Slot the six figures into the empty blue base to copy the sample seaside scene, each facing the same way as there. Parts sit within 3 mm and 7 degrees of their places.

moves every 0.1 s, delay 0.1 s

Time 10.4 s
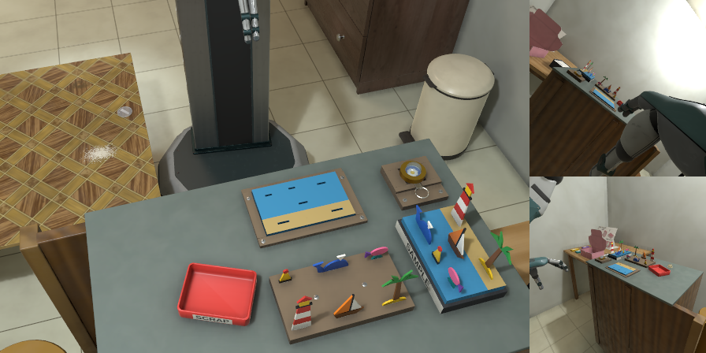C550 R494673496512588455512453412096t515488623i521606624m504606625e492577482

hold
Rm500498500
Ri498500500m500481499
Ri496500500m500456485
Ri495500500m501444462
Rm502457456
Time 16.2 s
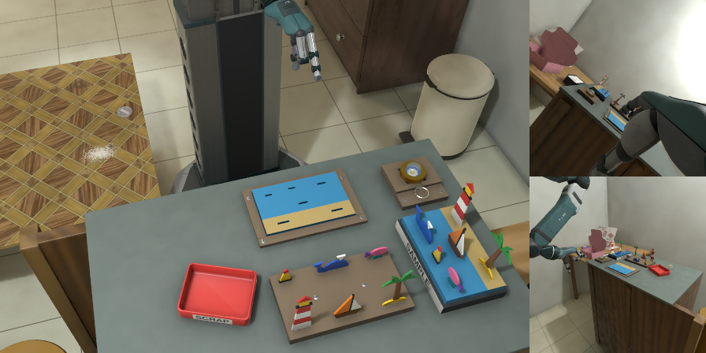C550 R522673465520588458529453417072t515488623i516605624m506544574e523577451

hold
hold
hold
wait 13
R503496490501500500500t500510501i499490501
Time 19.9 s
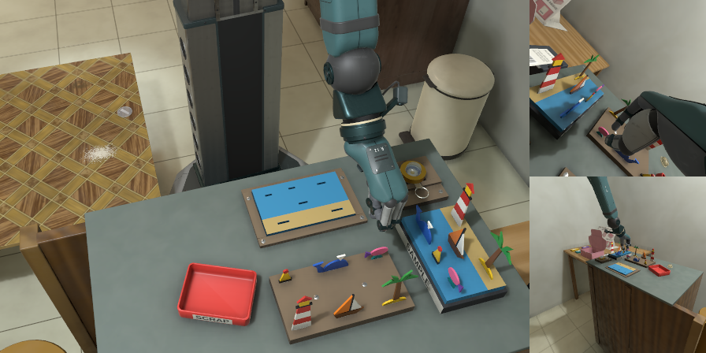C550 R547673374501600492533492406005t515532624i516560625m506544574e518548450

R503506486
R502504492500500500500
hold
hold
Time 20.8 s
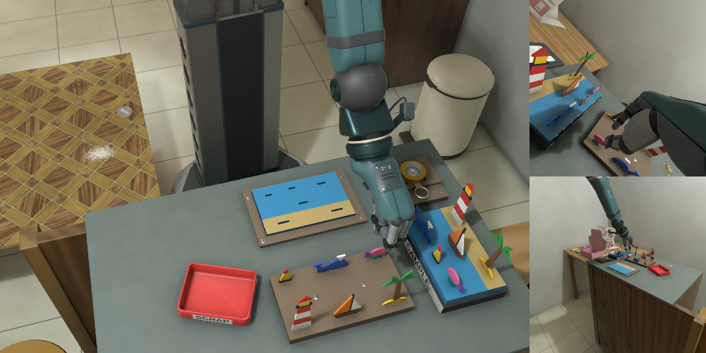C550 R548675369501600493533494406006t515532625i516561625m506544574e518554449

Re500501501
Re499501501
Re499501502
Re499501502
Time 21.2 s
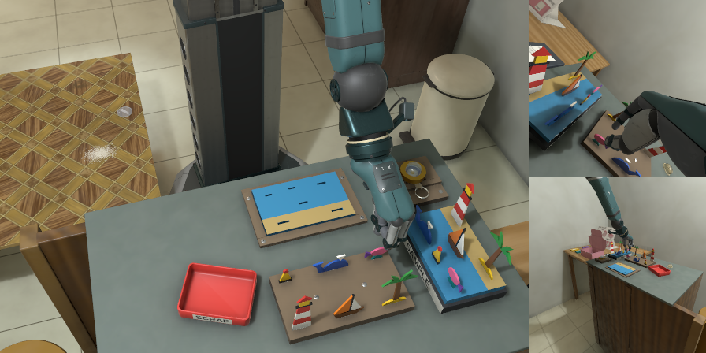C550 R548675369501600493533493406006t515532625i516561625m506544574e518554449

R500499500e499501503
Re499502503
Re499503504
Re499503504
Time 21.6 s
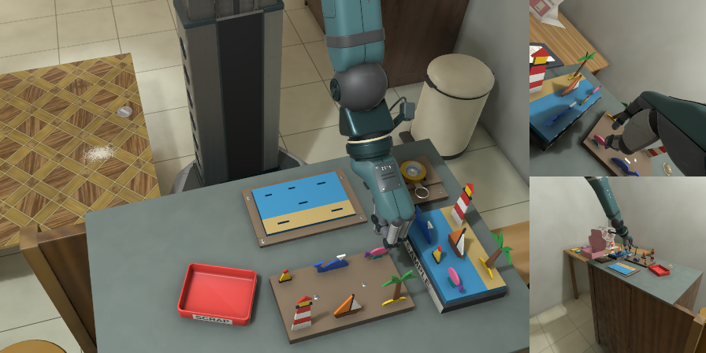C550 R548675369501600493533493406006t515532625i516561625m506544574e517555450

Re499503504
Re499503504
Re498504505
Re498505505
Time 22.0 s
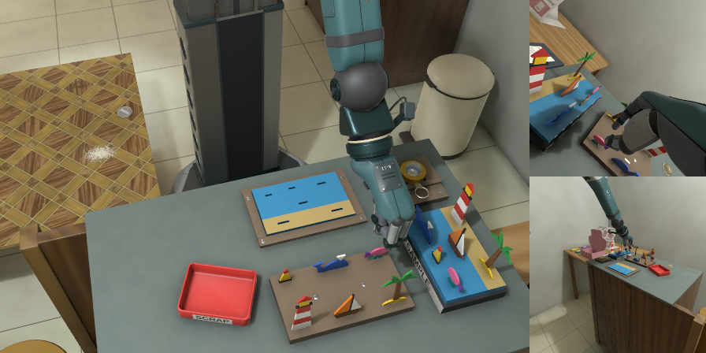C550 R548675369501600493533493406006t515532625i516561625m506544574e517556452

Re498505506
Re498505506
Re498506506
Re498506506
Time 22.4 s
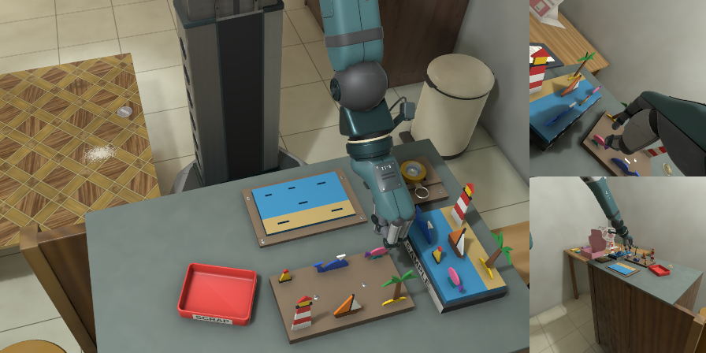C550 R548675369501600493533493406006t515532625i516561625m506544574e516559454

Re498506506
Re498506506
Re498507506
R500500500e498507507
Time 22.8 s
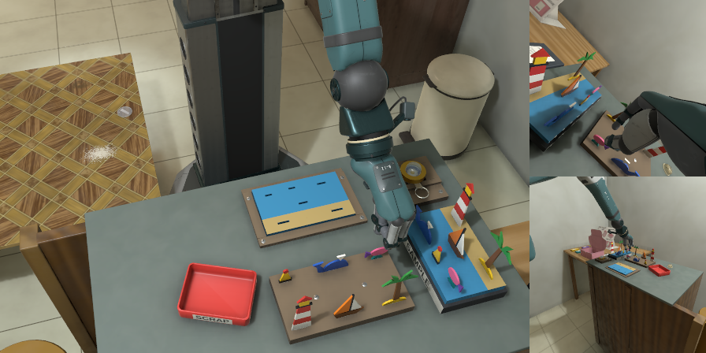C550 R548675369501600493533493406006t515532625i516561625m506544574e515561457

Re498508507
R500500500e498508507
Re498509507
Re498507506
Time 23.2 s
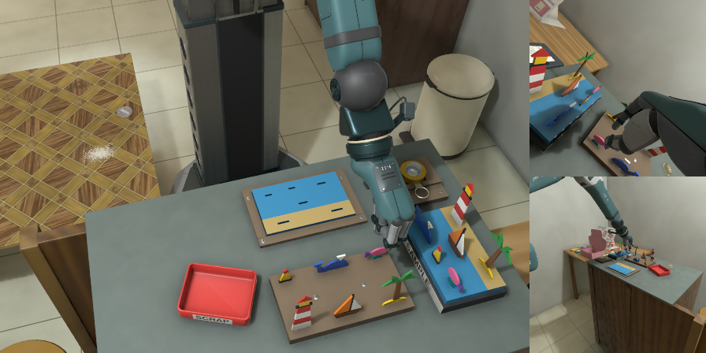C550 R548675369501600493533493406006t515532625i516561625m506544574e514564460

Re498506504
Re499505503
R500501500
Re499503501
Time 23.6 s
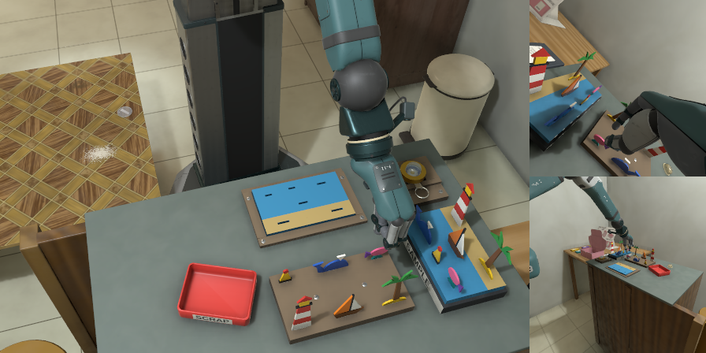C550 R548675369501600493533493406006t515532625i516561625m506544574e514567462

hold
hold
hold
hold
R500508500
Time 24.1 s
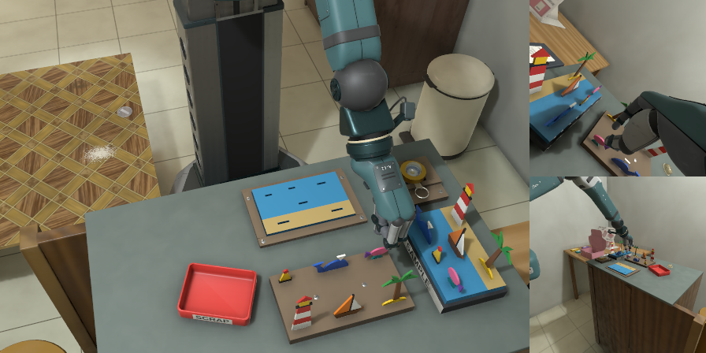C550 R548675369501600493533493406006t515532625i516561625m506544574e513567462

R500514500501499501500
R500517499
R500516499500500500500
R500515500
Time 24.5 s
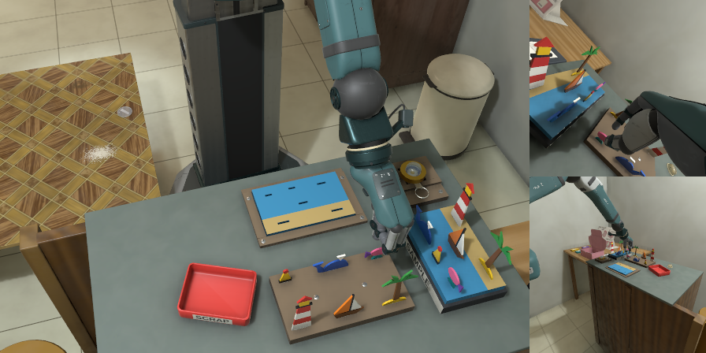C550 R548679369500600494534495406006t515532625i516561625m506544574e514570461

R500512500
R500509500
R500507500
hold
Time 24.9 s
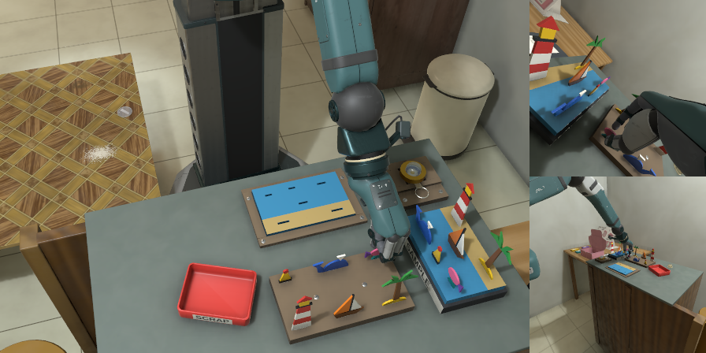C550 R548685369500600494533494406006t515532625i516561625m506544574e515573459

hold
hold
Rt500507500i500495500
hold
Rt500507500i501494500
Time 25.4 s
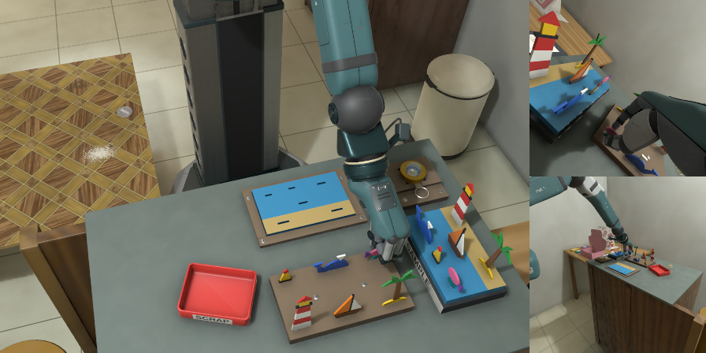C550 R548686369500600494533494406004t515533625i515561626m506544574e515574459

Rt500506500i501494500
Rt500501499i501494500
Rt500504499i500497500
R500498500t501508498i501496498m500500498
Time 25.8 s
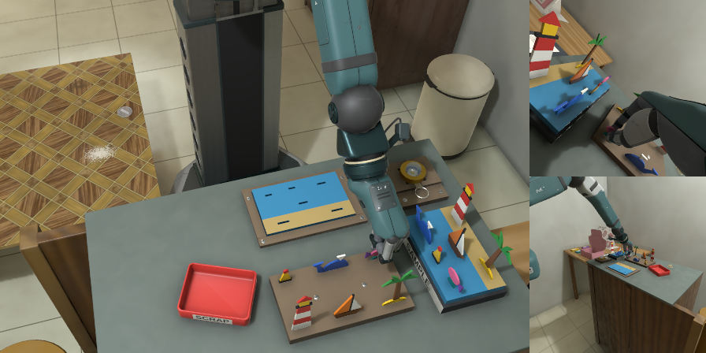C550 R548685369500600494533494406000t515538625i516554626m506544574e515574459

R500494500t501508498i501497498m500500497
R497490502t501510498i501495498m500500497
R493487505m500500497
R484487512500501500500m500500497
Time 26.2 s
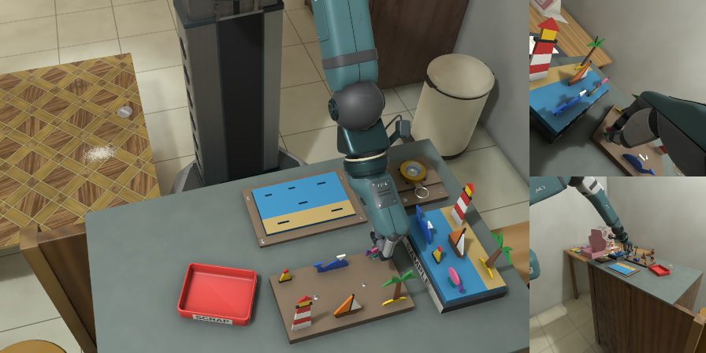C550 R547683369500600494533494406000t515539625i517552626m506544571e514572459

R473489520500502501500m500500497
R464492527500503501500
R458495531499503502500
R456497533499503502500
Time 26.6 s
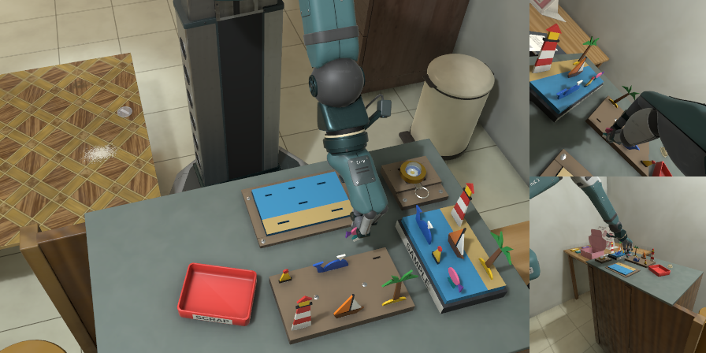C550 R537679377499600493531494405000t515539626i517552626m506544568e510563464

R456499533500504502500
R457500532500505502500
R458501530500505502500
R462502527500504502500
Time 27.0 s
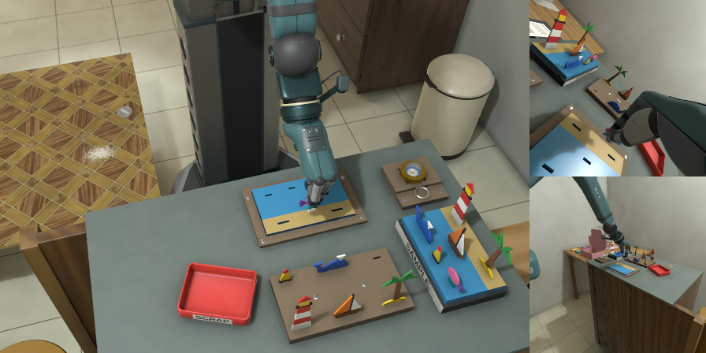C550 R520678391496600492525493404000t515539626i517552626m506544568e502554471

R468503523500504502500
R476505516500503501500
R484508510501502501500
R491508505
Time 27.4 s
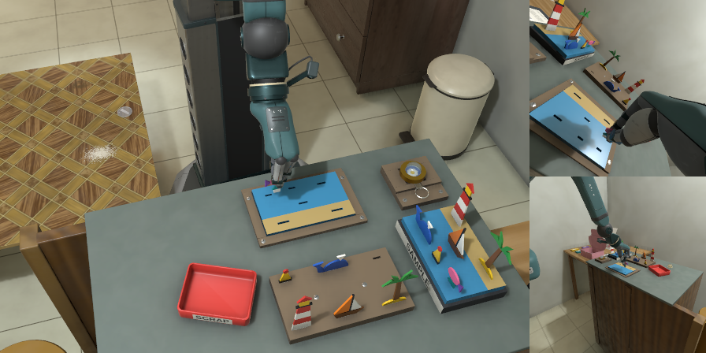C550 R507679401493599491520493402000t515539626i517552626m506544568e497551474

R496507502
R499505501t502510497i500497499m500500499
hold
hold
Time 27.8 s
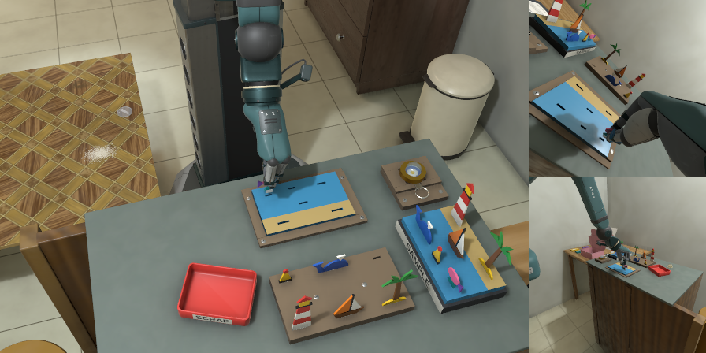C550 R505682402492599492519494402000t515539626i517552626m506544568e496552472

hold
R499503499503501500500
R498505498506501500500
R499504498505501500500
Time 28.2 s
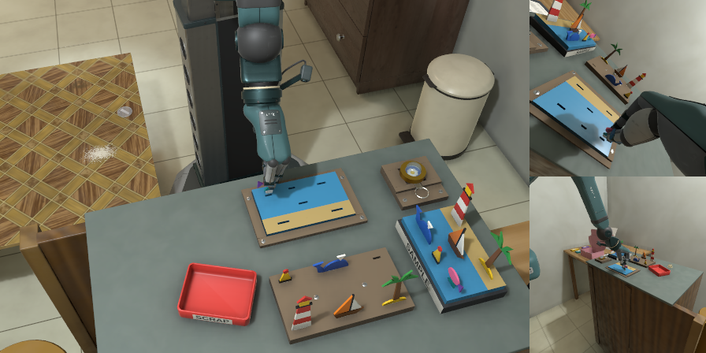C550 R505683402492600494519495402000t515539626i516552626m506544567e496552472

R500503500
R500502501
R500502500
R500503500
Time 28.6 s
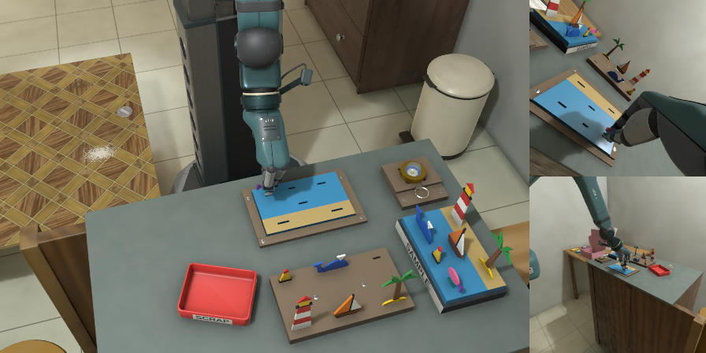C550 R504684402492600498518500402000t515539626i516552626m506544567e496553471

R500503500
hold
hold
hold
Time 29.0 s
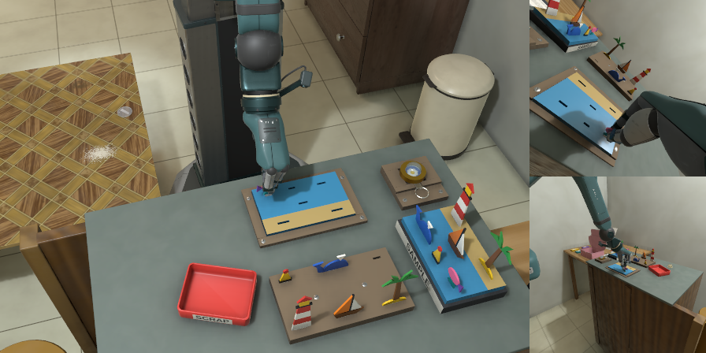C550 R504685402492600498518500402000t515539626i516552626m506544567e496554470

R499501500499500500500
R499503500
R499504500499500500500
R499504500
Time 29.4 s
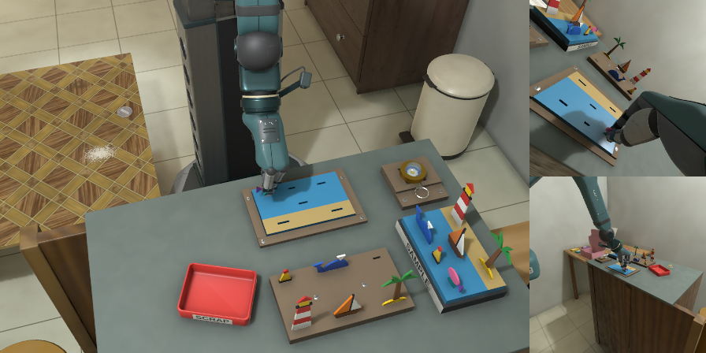C550 R504686402492600497518499402000t515539626i516552626m506544567e496554470

hold
hold
R500501500
hold
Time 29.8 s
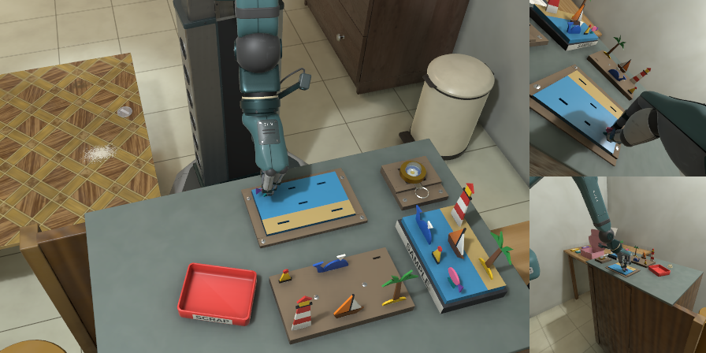C550 R504686402492600497518498402000t515540625i516553626m506544567e496555469

Rt502507498i500497499
Rt501502499i500499500
Rt500499500i500501500
Rt500497500i499504501
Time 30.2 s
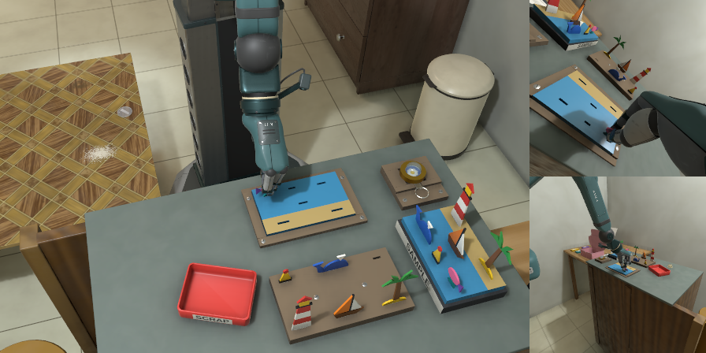C550 R504687402492600497518498402000t515539625i516553626m506544567e496555469

Rt500495500i499505501
Rt501491499i499513500m500500503
Rt501494499i499509499m500500505
Rt501497499i500505498m500500506
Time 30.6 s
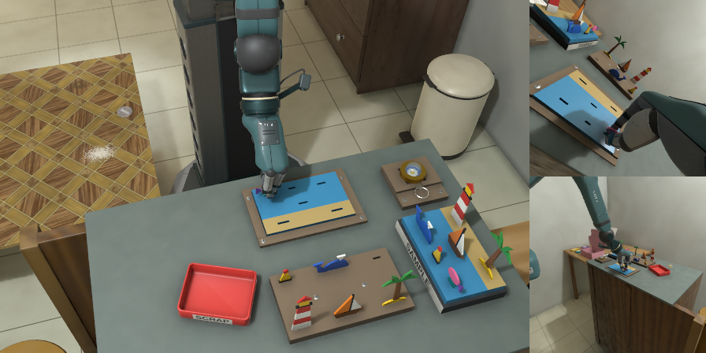C550 R504687402492600497518498402004t515532625i516559627m506544568e496555469

Rt500501499i500501499m500500502
Rt500501500m500500502
R500499500m500500502
R500492500m500500502
R500485498
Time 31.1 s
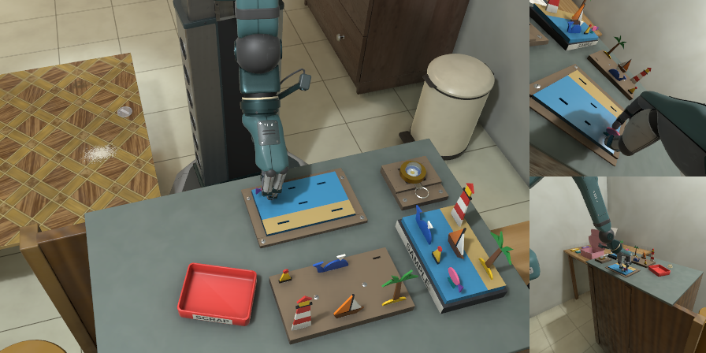C550 R504687402492600497518498402006t515531624i516562625m506544573e496555469

R501482491
R503483481
R505487466499500500500
R507490454498500500500
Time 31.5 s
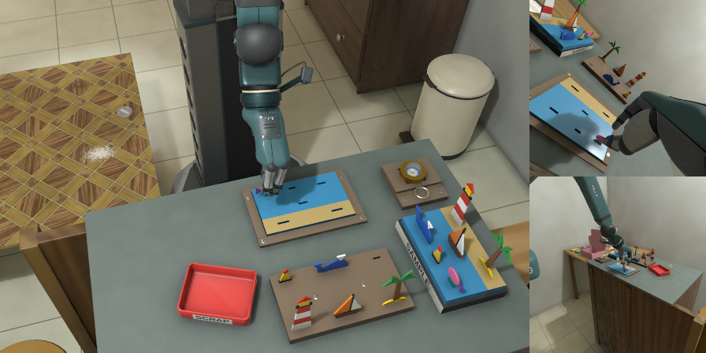C550 R504680398492600497518498402006t515532625i516562625m506544574e496552472

R508494448498500500500
R508496447498500500500
R508497448498500500500
R508499450498500500500
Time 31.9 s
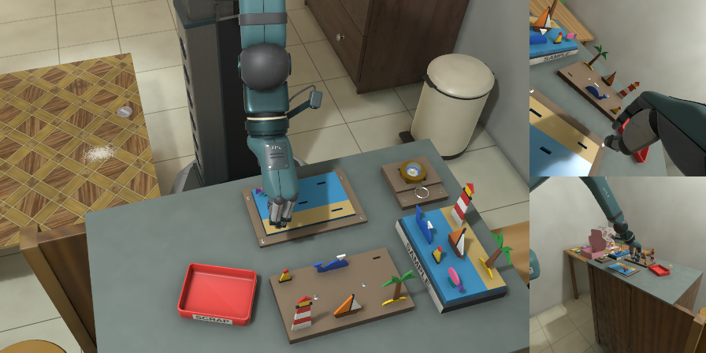C550 R507677378493600495518496402006t515532625i516562625m506544574e497559466

R507505458498500500500
R505511468498500500500
R503516482
R501518494
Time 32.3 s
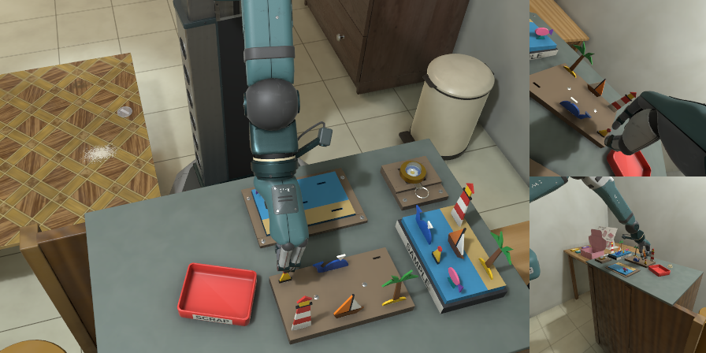C550 R510679360493600493519495402006t515532625i516562625m506544574e498570457

R500515500
R500511501499500500500
R500507500
hold
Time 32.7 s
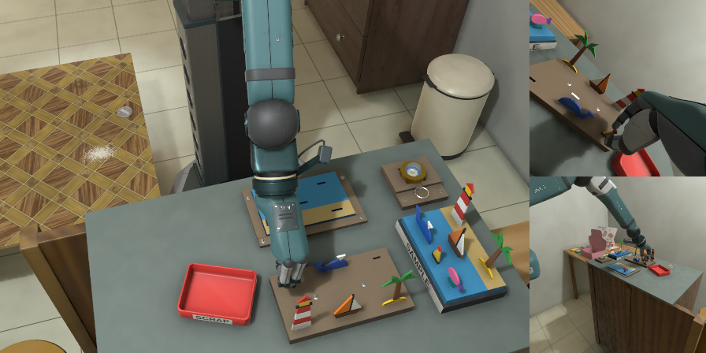C550 R510685358493600493519494402006t515532625i516562625m506544574e498575455

hold
hold
Rt500506500i500496500
hold
Rt500506500i500495500
